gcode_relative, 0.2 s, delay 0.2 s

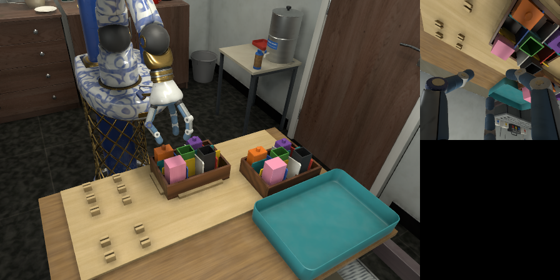R 521 16 244, 39 2 -92, -1 100 1, 66, tips 0 -41 147, 36 20 147, -36 20 147. Base. Camera 1154 -259 758, -67 42 -61, 49 87 6

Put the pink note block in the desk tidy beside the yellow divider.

G91 G1 X-0.1 Y-0.5 Z0.7 A-0.3 B-0.3 C-0.1 S66.2
